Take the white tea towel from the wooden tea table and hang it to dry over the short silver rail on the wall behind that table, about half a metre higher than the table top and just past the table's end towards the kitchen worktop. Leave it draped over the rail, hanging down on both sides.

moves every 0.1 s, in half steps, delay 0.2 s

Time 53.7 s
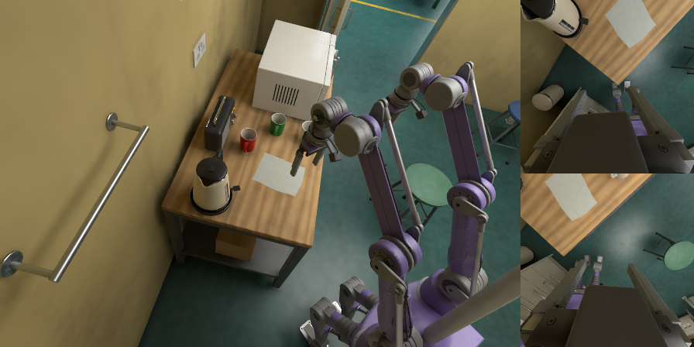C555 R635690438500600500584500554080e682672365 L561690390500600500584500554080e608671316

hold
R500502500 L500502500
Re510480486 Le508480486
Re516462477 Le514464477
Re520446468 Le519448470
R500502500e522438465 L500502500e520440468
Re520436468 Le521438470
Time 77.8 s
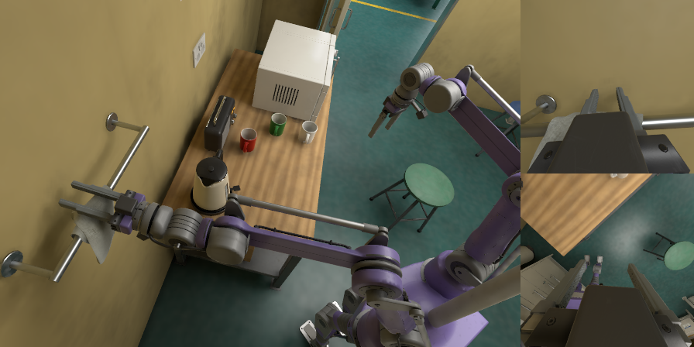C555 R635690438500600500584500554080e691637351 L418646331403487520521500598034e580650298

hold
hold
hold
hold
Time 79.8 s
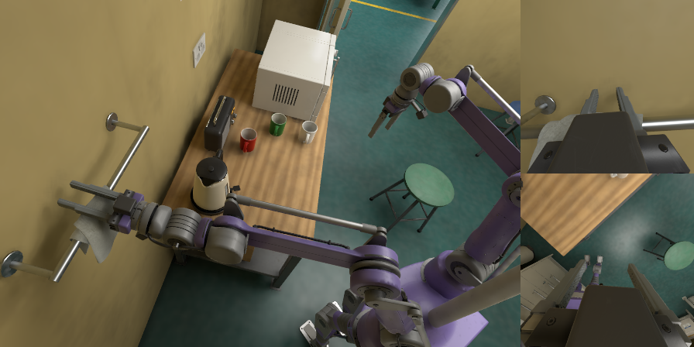C555 R635690438500600500584500554080e691637351 L418646331403487521521500598034e580650298

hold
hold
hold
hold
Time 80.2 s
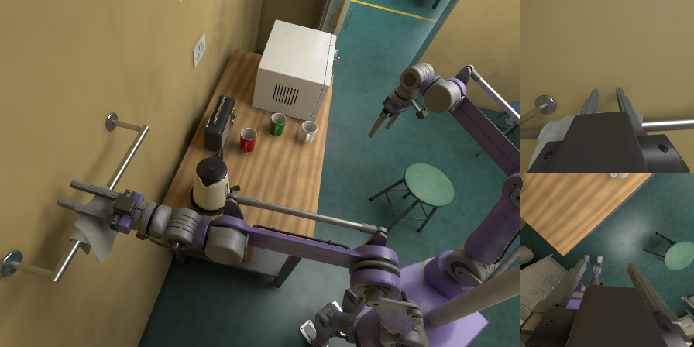C555 R635690438500600500584500554080e691637351 L418646331403487521521500598034e580650298

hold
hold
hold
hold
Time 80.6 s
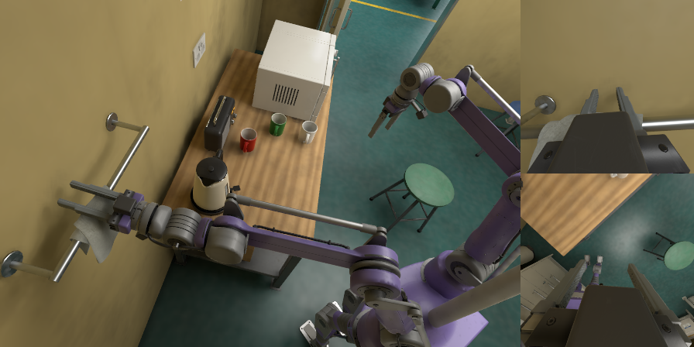C555 R635690438500600500584500554080e691637351 L418646331403487521521500598034e580650298

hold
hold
L500494500
L500482500
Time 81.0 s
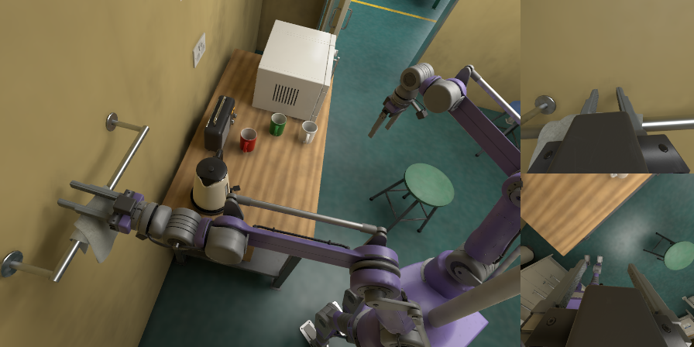C555 R635690438500600500584500554080e691637351 L418646331403487521521500598034e580650298

L504468499
L512460498
L529466492
L547478489
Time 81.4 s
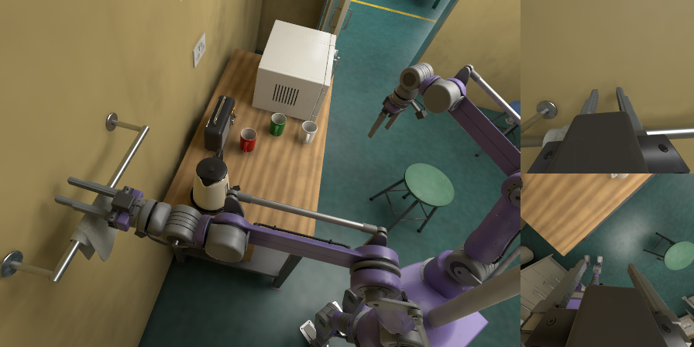C555 R635690438500600500584500554080e691637351 L419639331403486521521500598034e581649297

L563490486
L572496484
L580500481
L586502480
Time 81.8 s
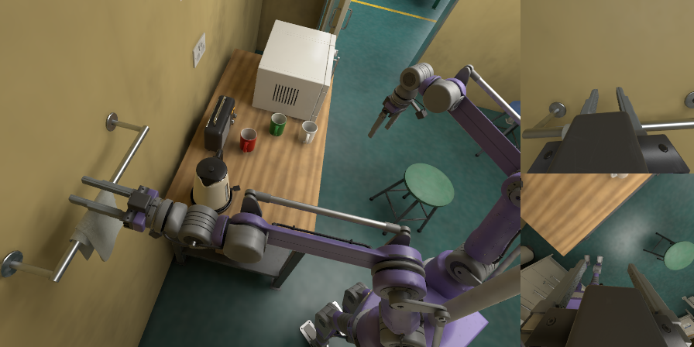C555 R635690438500600500584500554080e691637351 L433637328403486521521500598034e594642295

L586504480
L580504483
L572502484
L564502486500498500500
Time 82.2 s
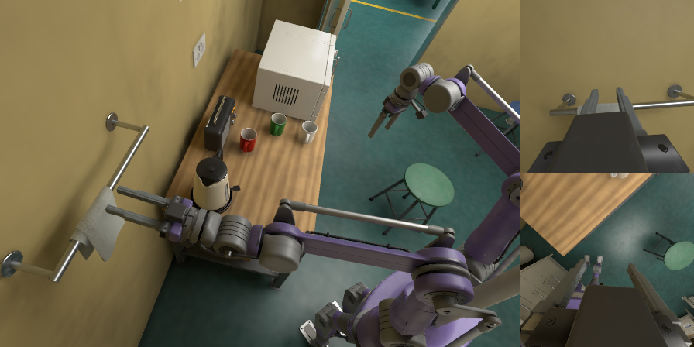C555 R635690438500600500584500554080e691637351 L449638324403486520521500598034e611635292

L555502488
L547502489
L537502491
L529502492
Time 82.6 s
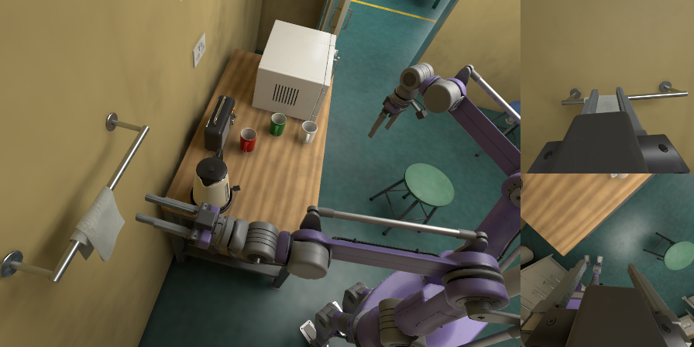C555 R635690438500600500584500554080e691637351 L461638321403486520520500598034e623633290

L518500497
hold
hold
hold
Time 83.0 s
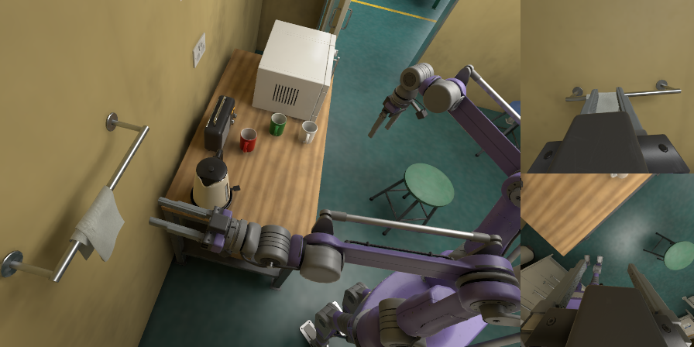C555 R635690438500600500584500554080e691637351 L466638320403486520520500598034e628633289

hold
hold
hold
hold
